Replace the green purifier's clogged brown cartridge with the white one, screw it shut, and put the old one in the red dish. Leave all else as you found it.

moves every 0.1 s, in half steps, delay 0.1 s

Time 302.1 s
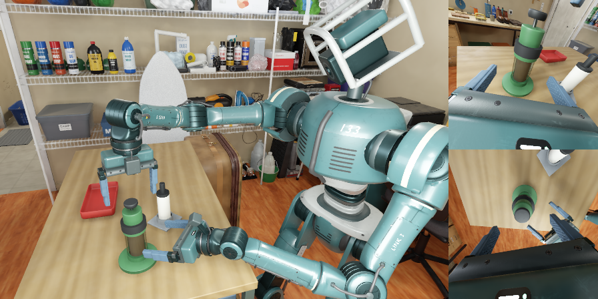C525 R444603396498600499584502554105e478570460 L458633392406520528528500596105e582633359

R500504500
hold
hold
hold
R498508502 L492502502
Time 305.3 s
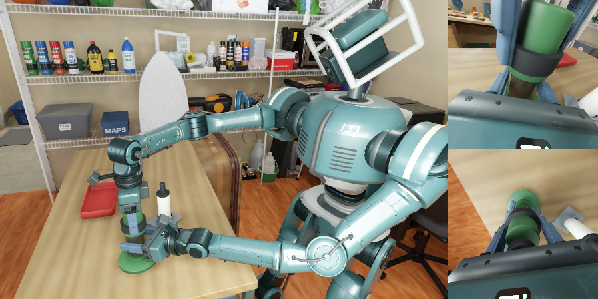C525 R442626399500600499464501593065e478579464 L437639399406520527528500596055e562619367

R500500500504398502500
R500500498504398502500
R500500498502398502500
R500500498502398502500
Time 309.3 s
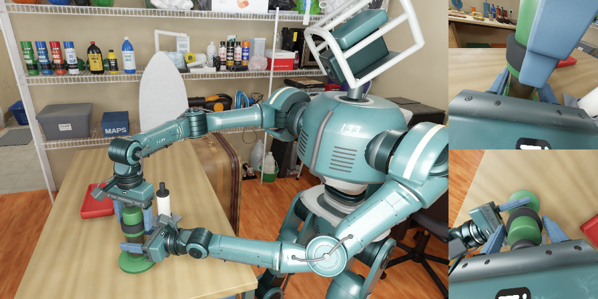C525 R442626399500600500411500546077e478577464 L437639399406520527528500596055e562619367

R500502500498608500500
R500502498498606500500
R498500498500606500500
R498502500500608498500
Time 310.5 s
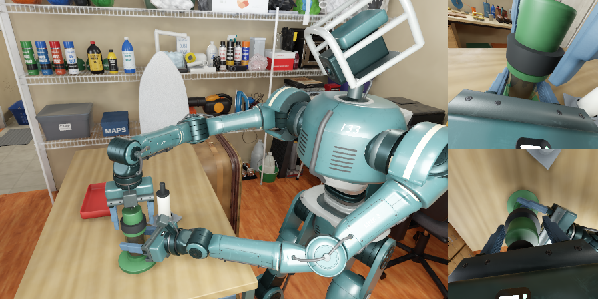C525 R442626399500600500598500519077e478582463 L437639399406520527528500596055e562619367

R498500498500564500460
R498500500500524500460
R500502500500506500460
R502502498500500500490
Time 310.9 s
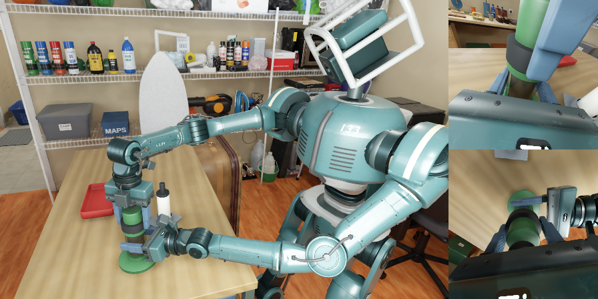C525 R442626399500600500598500479066e479582462 L437639399406520527528500596055e562619367

R502500498500498500490
R502500498500498500490
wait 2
R502500498500452500500
R502498498500406500500
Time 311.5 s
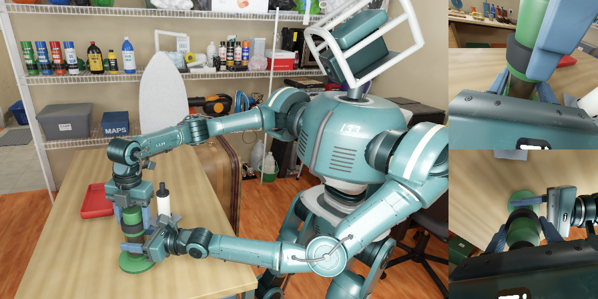C525 R442626399500600500598500479066e479583462 L437639399406520527528500596055e562619367

R502498498500388500500
R502498498502388500500
R502498498502390500500
R502498498502388500500
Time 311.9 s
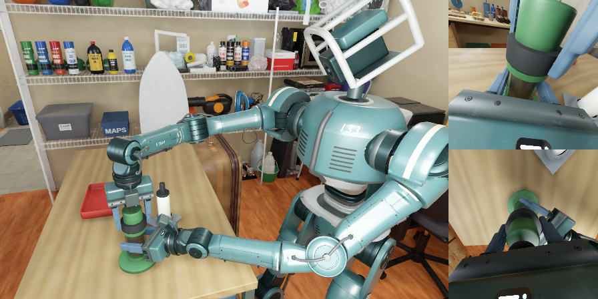C525 R442626399500600500585500552066e478581463 L437639399406520527528500596055e562619367

R502498498502388500500
R504498500502388500500
R504498500502388500500
R504498500502388500500
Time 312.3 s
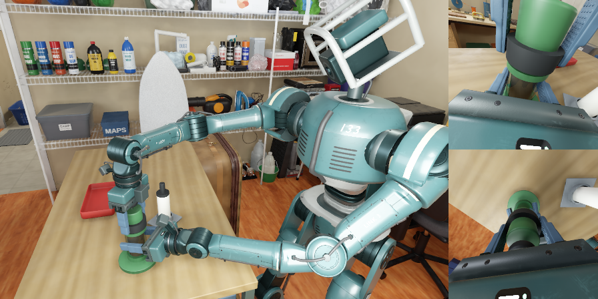C525 R442625399500600499519501598066e478579463 L437639399406520527528500596055e562619367

R504498500504388500500
R502498500504390500500
R502498500504390500500
R502498500504388502500
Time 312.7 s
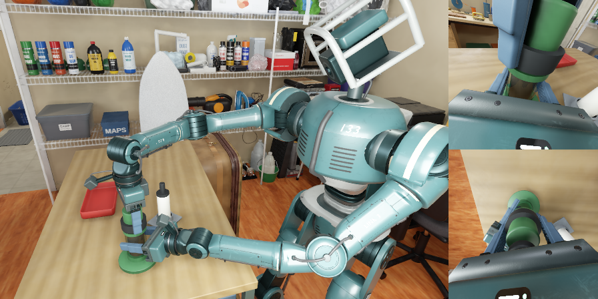C525 R442625399500600499440501580066e478578464 L438639399406520527528500596055e562619367

R502498500504386502500
R502498500502388502500
R502498500502390502500
R502498500502390504500
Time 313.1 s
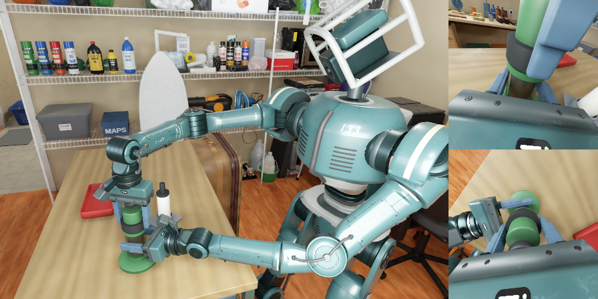C525 R442625399501600499400501510066e478577464 L438639399406520527528500596055e562619367

R502498500502390504500
R500500500502388504500
R500500500500386502500
R500500498500386502500
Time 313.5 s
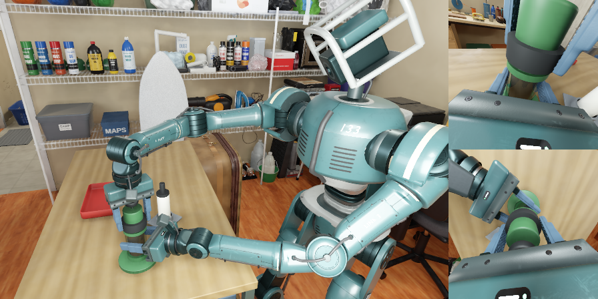C525 R442625399501600500433501425066e478575463 L438639399406520527528500596055e562619367

R502500498500390502500
R502498498498390502500
R502498500498388500500
R502498498500388500500
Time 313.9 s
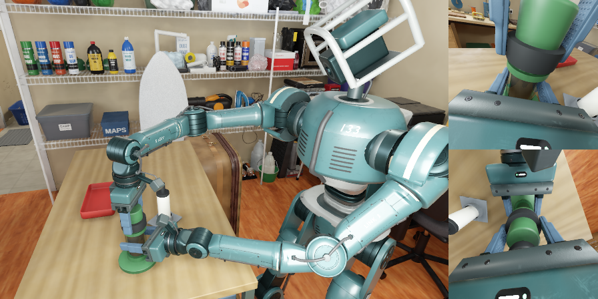C525 R442625399500600500500500400066e477575463 L437639399406520527528500596055e562619367

R502498498500388500500
R502498500500396500500
R502498500500434500500
R502500500500474500500
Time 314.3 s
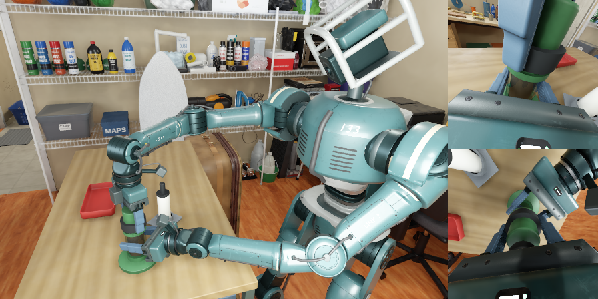C525 R442625399500600500572500430066e477574464 L437639399406520527528500596055e562619367

hold
hold
R502500498500502500512
R502502498500512498500
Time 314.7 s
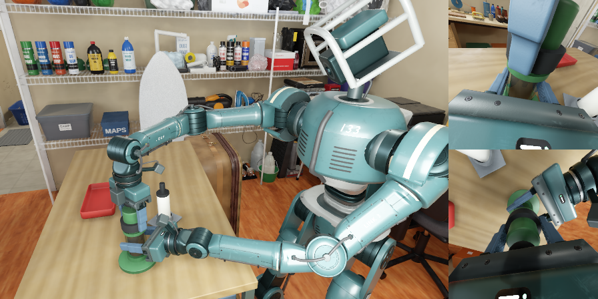C525 R442625399500600500579500438066e477574464 L437639399406520527528500596055e562619367

R500502500500550500500
R498502500500588500500
R498502500500604500500
R500502500498606500500
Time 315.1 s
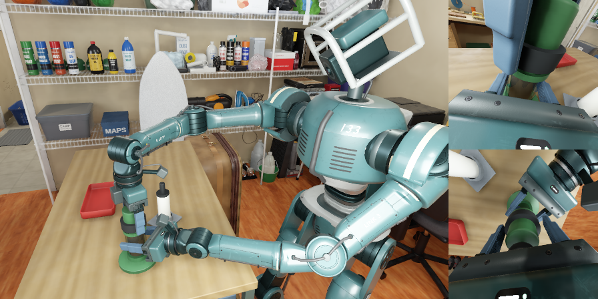C525 R442625399500600500551500414078e477574464 L437639399406520527528500596055e562619367

R500500500498606500500
R498500500500606500500
R498502498500606500500
R498502500498606500500
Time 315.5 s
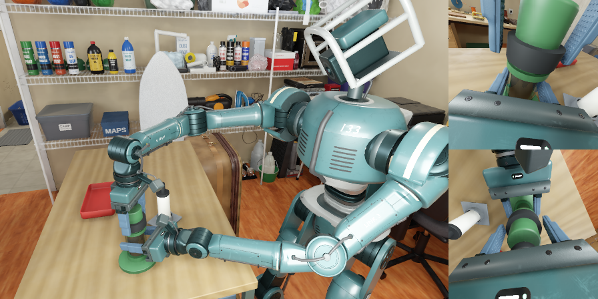C525 R442625399500600500472500404078e477575464 L437639399406520527528500596055e562619367

R498502500498608500500
R498502500498608500500
R500502498498606500500
R500502500500608500500
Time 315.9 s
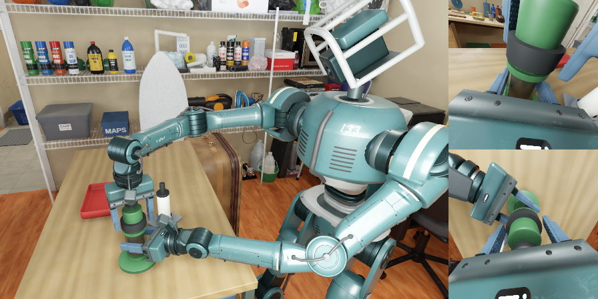C525 R442625399500600500411500455078e477576464 L437639399406520527528500596055e562619367

R498500500500608498500
R498500500498606500500
R498502500498608500500e500512498
R498502500500608500500
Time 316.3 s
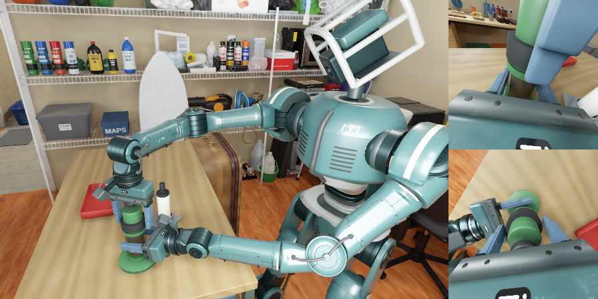C525 R442625399500600500406500535078e478577464 L437639399406520527528500596055e562619367

R500502498500608500500
R500500498498606500500
R500500500498608500500
R498502500500606500500
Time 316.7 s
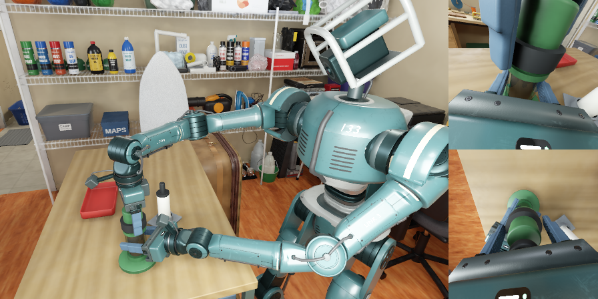C525 R443625399500600500462500593078e478579463 L437639399406520527528500596055e562619367

R498502500500606500500
R500502498498608498500
R500502500498608498500
R498500500500606500500
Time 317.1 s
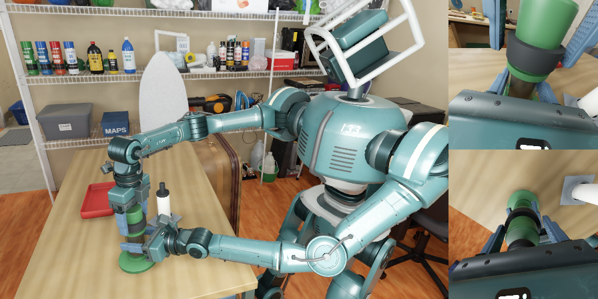C525 R443625399500600500542500591078e478580463 L437639399406520527528500596055e562619367

R498500498500608500500
R498502498500608500500
R498502500500606500500
R498502500498600500460
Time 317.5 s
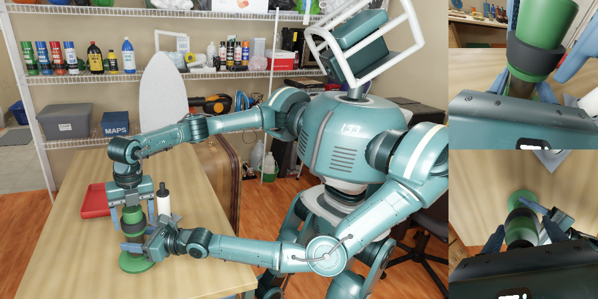C525 R442625399500600500595500531078e478581462 L437639399406520527528500596055e562619367

R500502500498564500460
R500500500500524498460
R498500500
R498500500500500500500
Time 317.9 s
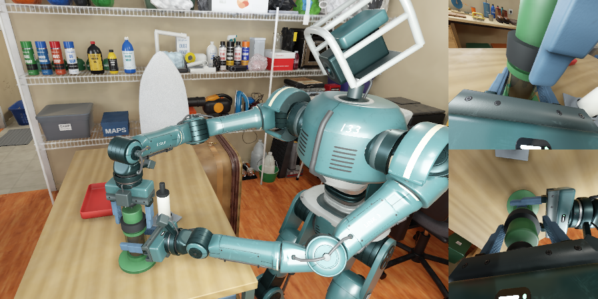C525 R443625399500600500598500482078e479582462 L437639399406520527528500596055e562619367

R498502500500500500460
R502500498500500500490
R502500498500500500490
R502500498500500500490
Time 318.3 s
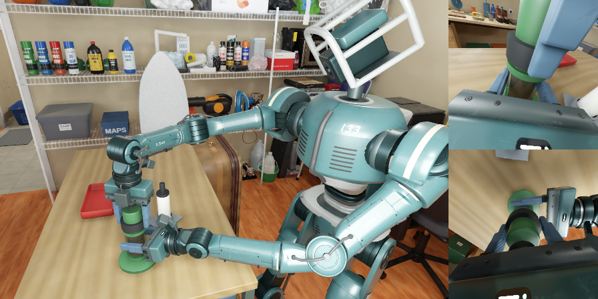C525 R442625399500600500598500481065e479582462 L437639399406520527528500596055e562619367

hold
R502500498500498500500
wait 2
R502500498500452500500
R502498498500406500500
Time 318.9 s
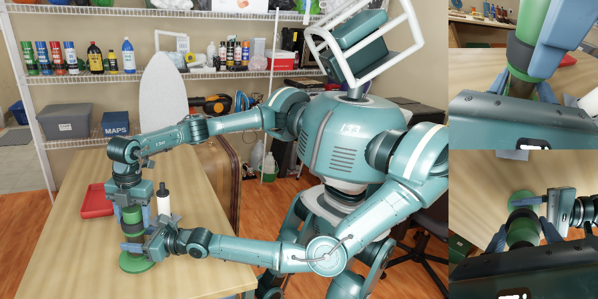C525 R442625399500600500599500486065e479582462 L437639399406520527528500596055e562619367

R502498498502392500500
R502498498502390500500
R502498498502390500500
R502498498502390500500
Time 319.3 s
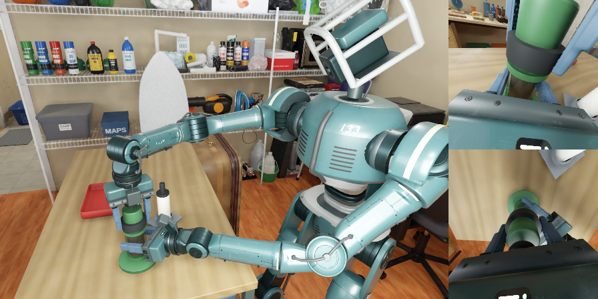C525 R442625399500600500578500562065e478580463 L437639399406520527528500596055e562619367

R502498498502390500500
R502498498502388500500
R504498498502388500500
R504498500502390500500
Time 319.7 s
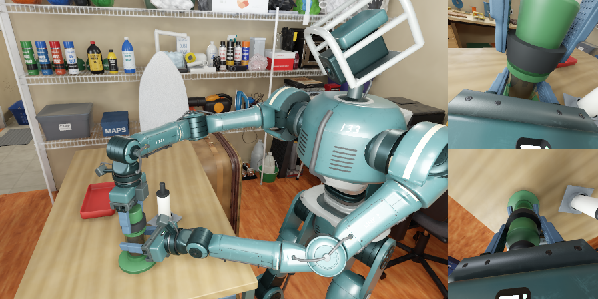C525 R442625399500600500506500600065e478579463 L437639399406520527528500596055e562619367

R504498500502390500500
R502498500502390500500
R502498500502388500500
R502498500502390502500
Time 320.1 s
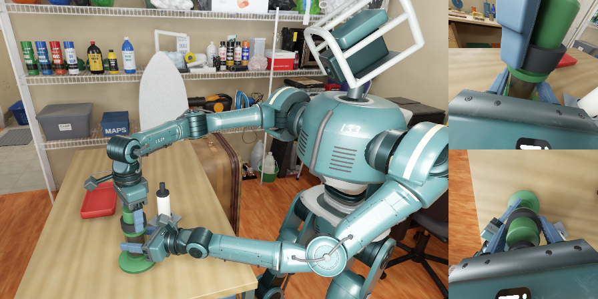C525 R442625399500600499430501572065e478578464 L437639399406520527528500596055e562619367

R502498500502390502500
R502498500504388502500
R502498500502388502500
R502498500502390502500
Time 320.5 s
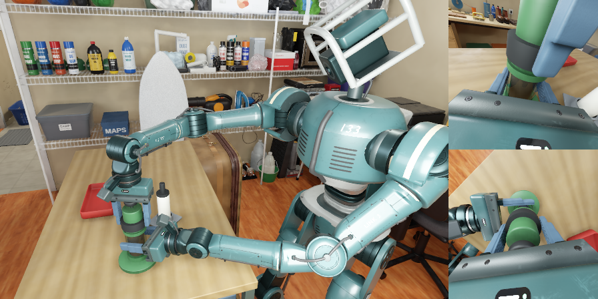C525 R442624399501600499400501497065e478576464 L438639399406520527528500596055e562619367

R502498500502390502500
R502498500502388502500
R502498500502388502500
R502498498500388502500
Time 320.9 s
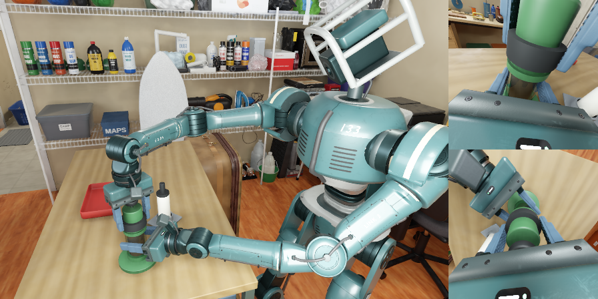C525 R442624399501600500435501424065e478575463 L438639399406520527528500596055e562619367

R502498498500388502500
R502498498500388502500
R502498498500388500500
R502498498500388500500
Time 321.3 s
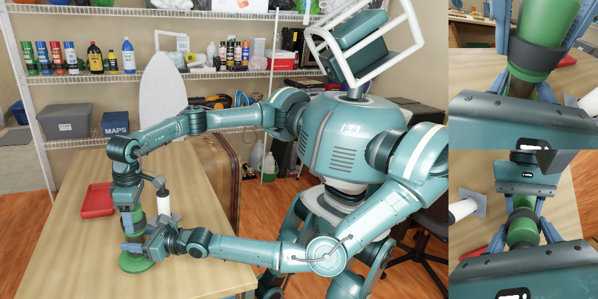C525 R442624399500600500512500401065e478574463 L437639399406520527528500596055e562619367

R502498498500388500500
R502498498500398500500
R502498498500434500500
hold
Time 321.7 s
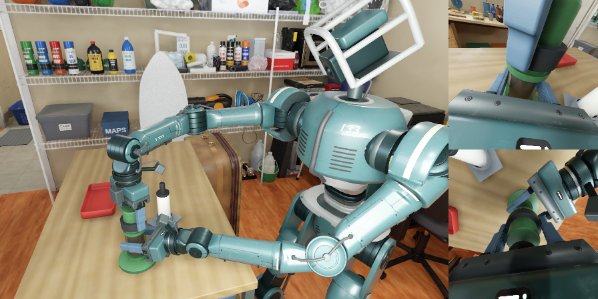C525 R442624399500600500577500436065e477574464 L437639399406520527528500596055e562619367

hold
hold
R502500498500502500512
R502502498500512500500
R502502498500546500500
